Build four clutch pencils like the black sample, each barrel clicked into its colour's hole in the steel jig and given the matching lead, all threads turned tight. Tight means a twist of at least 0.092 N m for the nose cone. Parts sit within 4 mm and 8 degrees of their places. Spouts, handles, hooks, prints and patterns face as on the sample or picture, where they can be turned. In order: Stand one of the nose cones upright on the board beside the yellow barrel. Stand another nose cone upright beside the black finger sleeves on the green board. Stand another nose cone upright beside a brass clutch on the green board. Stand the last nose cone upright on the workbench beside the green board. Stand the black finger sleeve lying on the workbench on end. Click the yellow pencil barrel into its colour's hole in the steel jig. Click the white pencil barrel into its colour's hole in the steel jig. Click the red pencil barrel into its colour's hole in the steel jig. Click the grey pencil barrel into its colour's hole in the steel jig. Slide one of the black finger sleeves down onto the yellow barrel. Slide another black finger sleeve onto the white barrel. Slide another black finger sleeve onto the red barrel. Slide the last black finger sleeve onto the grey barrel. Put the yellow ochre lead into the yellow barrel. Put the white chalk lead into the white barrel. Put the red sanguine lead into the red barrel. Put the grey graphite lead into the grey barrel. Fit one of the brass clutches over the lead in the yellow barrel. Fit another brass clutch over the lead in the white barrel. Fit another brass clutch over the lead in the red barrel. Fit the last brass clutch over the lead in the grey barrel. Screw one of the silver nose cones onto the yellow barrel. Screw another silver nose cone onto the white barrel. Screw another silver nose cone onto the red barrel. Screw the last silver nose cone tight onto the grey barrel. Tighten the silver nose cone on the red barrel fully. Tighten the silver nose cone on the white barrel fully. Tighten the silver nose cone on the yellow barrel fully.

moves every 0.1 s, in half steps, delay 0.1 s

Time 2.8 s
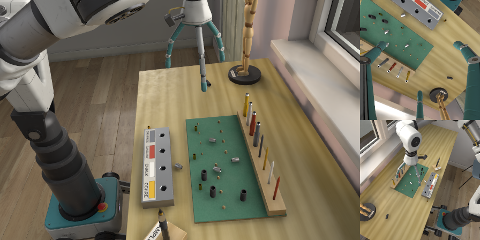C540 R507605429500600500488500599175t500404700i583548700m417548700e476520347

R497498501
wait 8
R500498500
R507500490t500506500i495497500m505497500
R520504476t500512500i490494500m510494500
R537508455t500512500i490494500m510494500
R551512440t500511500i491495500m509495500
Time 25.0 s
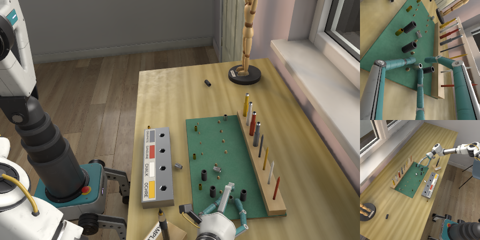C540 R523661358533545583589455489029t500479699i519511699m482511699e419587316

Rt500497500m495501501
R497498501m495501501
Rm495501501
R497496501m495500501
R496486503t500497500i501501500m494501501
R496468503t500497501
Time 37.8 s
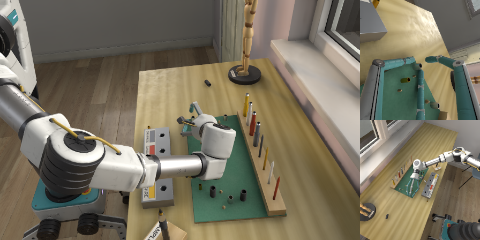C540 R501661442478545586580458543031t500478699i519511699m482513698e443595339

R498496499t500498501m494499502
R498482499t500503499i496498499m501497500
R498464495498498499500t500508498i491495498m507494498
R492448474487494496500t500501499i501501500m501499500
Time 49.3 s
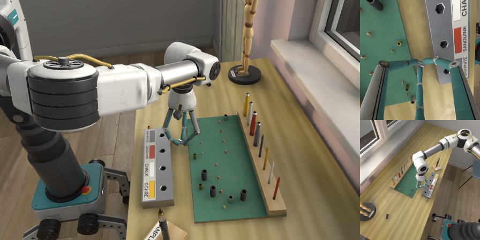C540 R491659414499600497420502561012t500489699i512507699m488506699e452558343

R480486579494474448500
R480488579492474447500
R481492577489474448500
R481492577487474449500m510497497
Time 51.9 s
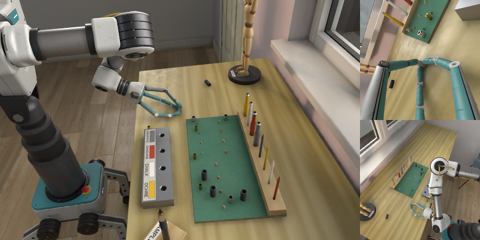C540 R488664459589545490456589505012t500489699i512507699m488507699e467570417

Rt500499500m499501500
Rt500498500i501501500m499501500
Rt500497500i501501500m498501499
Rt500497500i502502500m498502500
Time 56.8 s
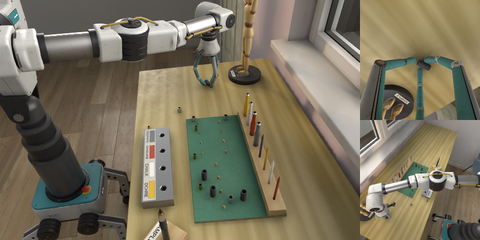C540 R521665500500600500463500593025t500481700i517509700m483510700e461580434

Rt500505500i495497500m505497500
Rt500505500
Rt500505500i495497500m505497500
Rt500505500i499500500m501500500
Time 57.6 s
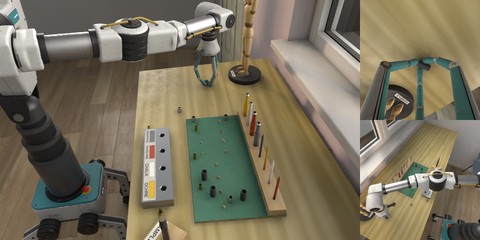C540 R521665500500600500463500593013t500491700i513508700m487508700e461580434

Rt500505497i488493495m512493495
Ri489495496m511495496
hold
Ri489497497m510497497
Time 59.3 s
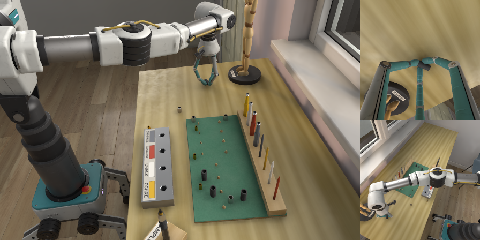C540 R520663499500600509444492583010t500492698i512506700m488506699e465582419

R483490470552392480500
R483492470555390473500t500503499i488497496m511497497
R484494473557392465500
R484496473556396456500
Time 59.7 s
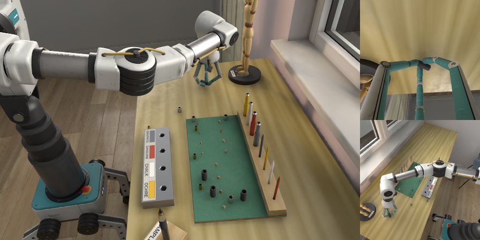C540 R517661496497593537407484532010t500492698i512506700m488507700e465592396

R484498473556398447500
R484500473558404439500
R486502473559408433500
R486504473559414426500
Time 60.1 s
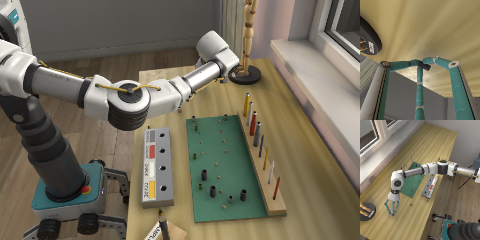C540 R515660493493578562404512475010t500493698i512507700m488507700e459605380

R485502475560420420500
R483504474561428414500t500502500m512497496
R485504475563434410500
R484506477562442408500
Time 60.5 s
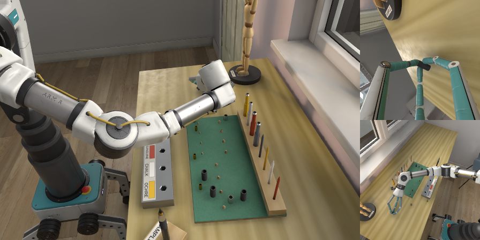C540 R512659490491557582439562450010t500492699i512507700m488507700e448620374

R485504480560452407500
R487504485551464420500
R490502489539476437500
R494504493523486460500
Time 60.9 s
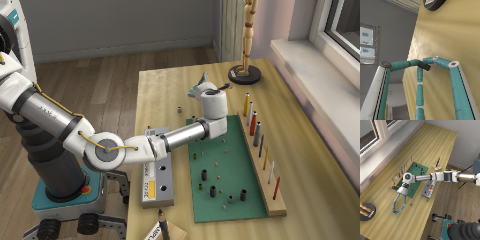C540 R510659488489533594490594466010t500492699i512507700m488507700e440631375

R495506497512494479500
hold
R497502501
hold
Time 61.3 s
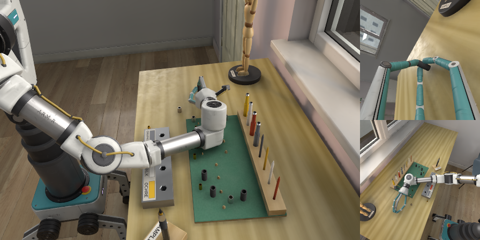C540 R510659487489527596503596473010t500492699i512507700m488507700e438633376

hold
hold
R499500502
R499502502t500501499i490498497m509498497
Rt500501500i497499499m503499499
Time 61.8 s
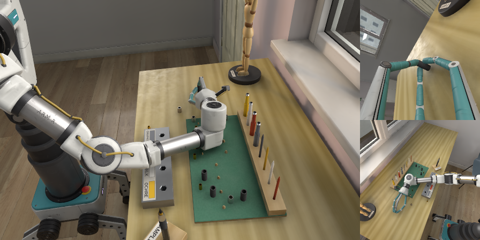C540 R510660487489527596503596473010t500492699i512507700m488507700e438633377

Rt500499500i501500500m499500500
R497498501t500499500i501501500m499501500
Rt500498500i501501500m499501500
Rt500497500i502501500m498502500
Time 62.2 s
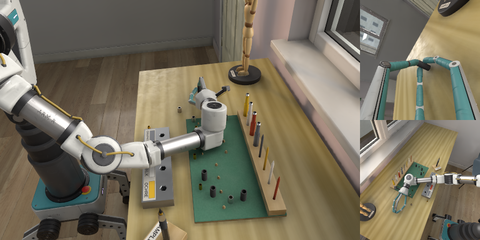C540 R510660487489527596503596473014t500491699i514507700m486508700e438633377

Rt500492501i504503500m496503500
Rt500488501i507504500m493504500
Rt500490500i504503499m496503499
Rm498501500
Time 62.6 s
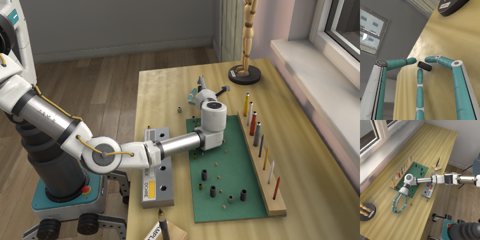C540 R510660487489527596503596473031t500479700i520511700m480511700e438633377

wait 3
R497496501
R497494501
R497492501
R499488502
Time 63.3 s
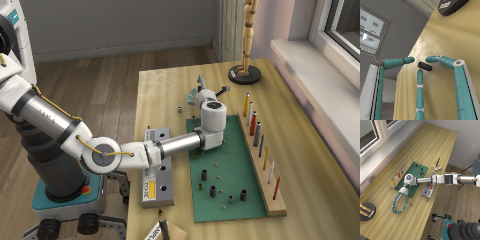C540 R510660487489527596503596473032t500478699i519511699m480511700e438633376

R499472502
R501454498497500501500
R513434482483502503500
R528424465468504507500t500502500i498499500m502499499
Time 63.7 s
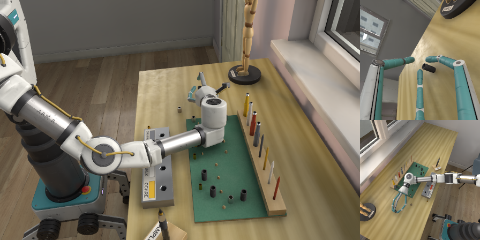C540 R510654486489529595502596471032t500478699i519511699m480511700e440630374

R540424448454506509500t500503499i496498499m506497498
R546430440447506510500t500501500i499499500m502499499
R550438437444508511500t500502499i497498499m504498499
R552444436442512510500t500505499i493496498m507496498
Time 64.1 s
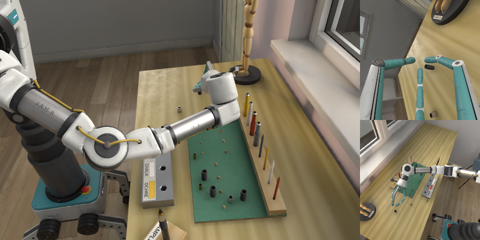C540 R518644477490553584496584446026t500480699i517510699m484509698e450614367

R552450436443514508500t500500501i499499500m501499500
R552454436443514508500i503502501m496502501
R552456438442516506500i505503502
R553456439442516506500m496502501
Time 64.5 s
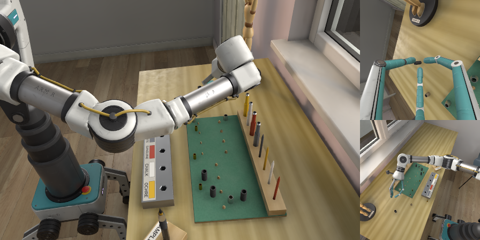C540 R527639464493577564487563423026t500480700i517510699m484510699e459595368

R553456441443518504500t500499500
R553458441441518503500
R551460440442518501500
R551462440443520499500
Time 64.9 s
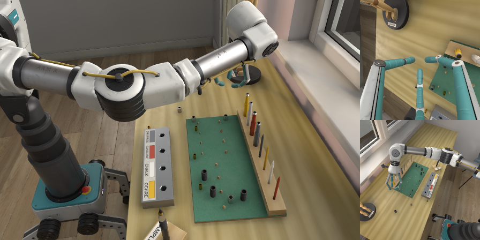C540 R536634453496593537478535409028t500479700i517510699m482510699e466578376

R550468442444520498500
R546476445446520497500
R537492455455516496500
R526508468469512496500
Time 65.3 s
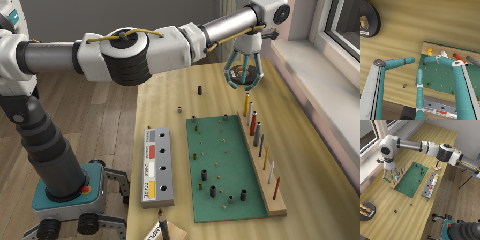C540 R545630441499600508467507406028t500479700i517510699m482510699e469566390

R513512482482506496500
R504508491490502498500
hold
hold
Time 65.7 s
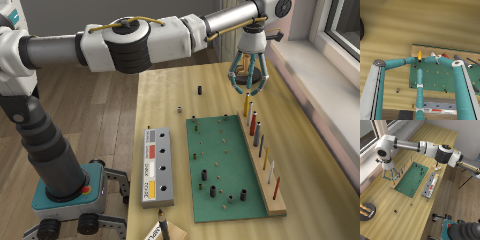C540 R547632438500600500465500406028t500479700i517510699m482510699e469565393

hold
hold
R494498504500516500500
R491498505500534500500
R488498507500560500500
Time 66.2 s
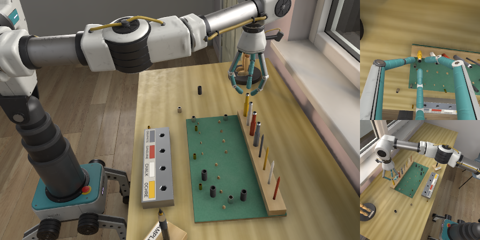C540 R547632438500600500461500408028t500479700i517510699m482510699e469565393

R485498508500580500500
R482498509500596500500
R481498511500602500500
R482496509500604500500
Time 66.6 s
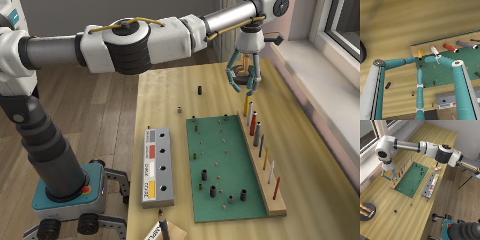C540 R545633440500600500425500434028t500479700i517510699m482510699e469566392

R484496510500598500500
R486496507500584500500
R488498507500564500500
R491498505500538500500
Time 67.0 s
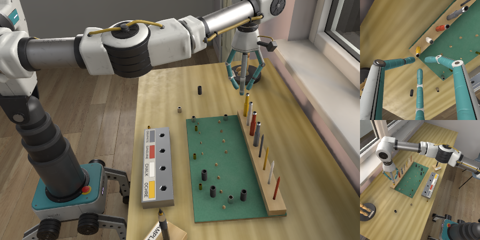C540 R543632441500600500402500481028t500479700i517510699m482510699e469566390

hold
R496496503500506500500
hold
hold
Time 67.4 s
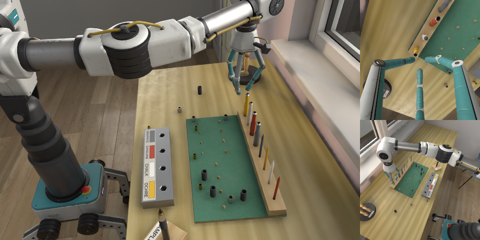C540 R542633441500600500400500493028t500479700i517510699m482510699e469566390

hold
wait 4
R508496497500510500500
R517496493500518500500
R524496487501526498500
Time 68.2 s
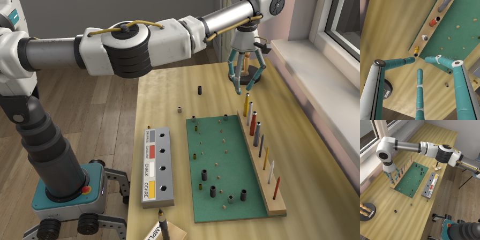C540 R544632441500600500400500497028t500479700i517510699m482510699e469566391

R524498487499526497500
R516498490
R506498496500510500500
hold
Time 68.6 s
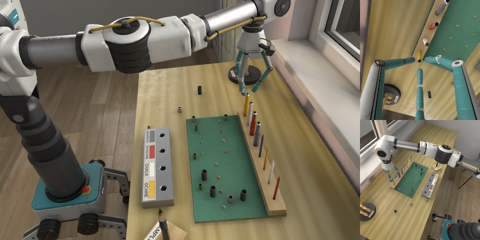C540 R547632439500600500400500508028t500479700i517510699m482510699e469565394

hold
hold
hold
R497510501t500505500i496498500m504498500
R497522501
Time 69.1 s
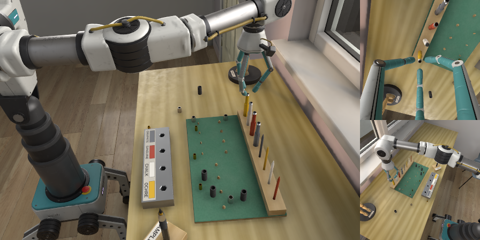C540 R547633439500600500400500509026t500480700i517510699m483510699e469565394

R497540501t500505500i496498500
R496548503t500502499i497498499
R495546502t500506498i492495497m507496498
R495538502t500505500i496498500m503498500
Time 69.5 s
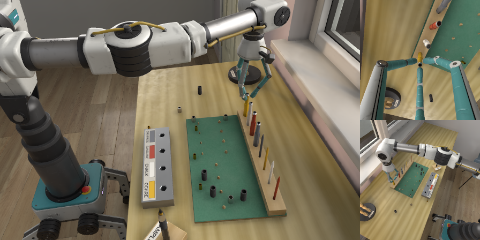C540 R547640439500600500400500509015t500486699i511507698m487507699e469569394

R497522501t500503501i498499501m503498501
R497510501t500498501i502501501m499500501
Rt500505498i493496497m508495497
Rt500511496i486492494m514492494
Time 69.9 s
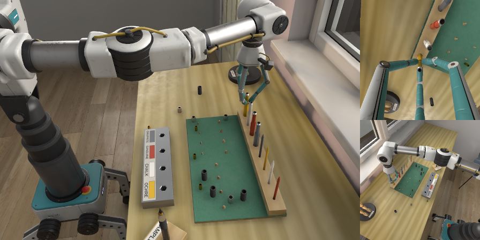C540 R547643439500600500400500509009t500489699i509505698m490505699e469571394

Rt500513496i485491494m515492494
hold
Rm513492495
Rm513491495
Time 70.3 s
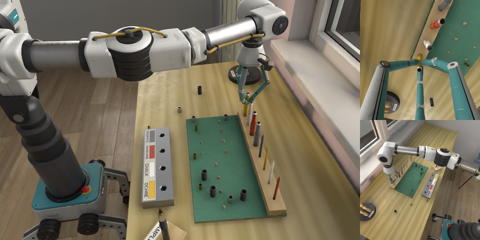C540 R547643439500600500400500509005t500491699i507505698m493505698e469571394

hold
hold
R496480500
R496460500
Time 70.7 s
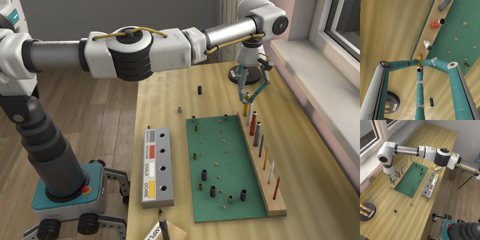C540 R547643439500600500400500509005t500490699i507505698m492505699e469571394

R494428499498498499500
R487404494
R471392477500494500500i488490495m513491494
R451398459500490500500
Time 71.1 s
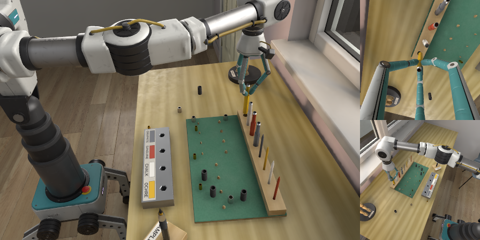C540 R546630438500600500400500508005t500490699i507505698m492505699e469564391

R429426435500486500500
R413456418500484500500e474510364
R402488409499482502500
R399508405499480502500
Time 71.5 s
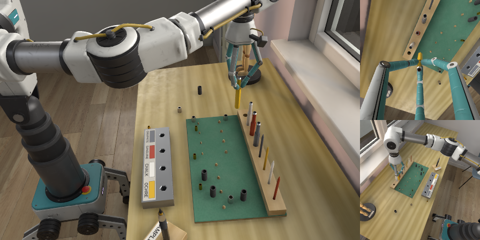C540 R534621426501600500400501499005t500490699i507504698m493504699e465564369

R398516407499480502500
R398520407499480502500
R398518407501480503500
R398520407501478503500
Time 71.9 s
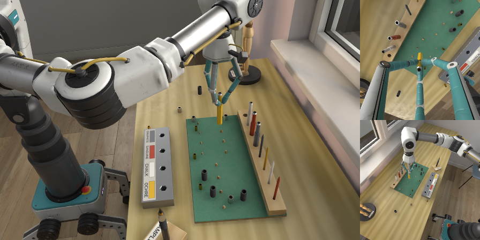C540 R517624410501600500401501488005t500490699i507504698m493504699e455568347

R398520407499480502500
R398520407499480502500m512490494
R398520407499480502500
R398520407499480502500
